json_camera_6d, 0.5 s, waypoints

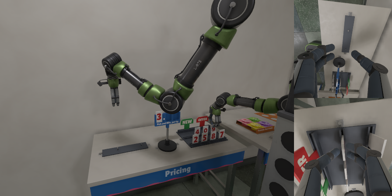R 508 203 1117, 3 96 27, 26 25 -93, 14, tips 0 -16 145, 12 15 147, -12 15 147. L -182 23 842, 3 96 27, -27 -26 93, 38, tips 0 28 146, 12 -27 147, -12 -27 147. Base. Camera 1337, -3 -96 -27
{"right": {"position": [0.508, 0.203, 1.117], "rotation": [0.964, -0.099, 0.245, 0.263, 0.253, -0.931], "gripper": 0.014, "thumb": [0.000, -0.016, 0.145], "index": [0.012, 0.015, 0.147], "middle": [-0.012, 0.015, 0.147]}, "left": {"position": [-0.182, 0.023, 0.842], "rotation": [-0.963, 0.101, -0.250, -0.268, -0.256, 0.929], "gripper": 0.038, "thumb": [0.000, 0.028, 0.146], "index": [0.012, -0.027, 0.147], "middle": [-0.012, -0.027, 0.147]}, "base": [0.000, 0.000, 0.000]}

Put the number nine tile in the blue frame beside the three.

{"right": {"position": [0.507, 0.203, 1.117], "rotation": [0.962, -0.105, 0.252, 0.271, 0.259, -0.927], "gripper": 0.000, "thumb": [0.000, -0.007, 0.146], "index": [0.012, 0.005, 0.146], "middle": [-0.012, 0.005, 0.146]}, "left": {"position": [-0.182, 0.023, 0.842], "rotation": [-0.963, 0.101, -0.250, -0.268, -0.256, 0.929], "gripper": 0.038, "thumb": [0.000, 0.028, 0.146], "index": [0.012, -0.028, 0.147], "middle": [-0.012, -0.027, 0.147]}, "base": [0.000, 0.000, 0.000]}
